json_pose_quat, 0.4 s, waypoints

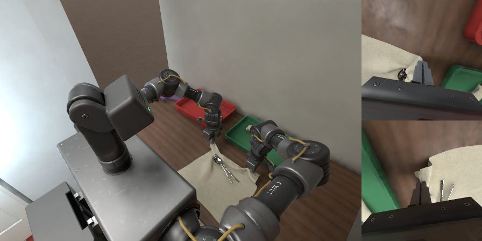R 571 -117 891, 1 0 -100, -100 -2 -1, 2. L 575 150 892, 1 0 -100, 100 1 1, 2. Base. Camera 10 -310 1755, 44 58 -68, 73 -67 -9
{"right": {"position": [0.571, -0.117, 0.891], "rotation": [0.005, -0.712, 0.702, -0.004], "gripper": 0.002}, "left": {"position": [0.575, 0.150, 0.892], "rotation": [0.003, 0.703, 0.711, 0.004], "gripper": 0.002}, "base": [0.000, 0.000, 0.000]}

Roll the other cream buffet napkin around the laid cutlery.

{"right": {"position": [0.594, -0.116, 0.881], "rotation": [0.014, -0.712, 0.702, -0.014], "gripper": 0.000}, "left": {"position": [0.597, 0.151, 0.882], "rotation": [0.011, 0.703, 0.711, 0.013], "gripper": 0.004}}
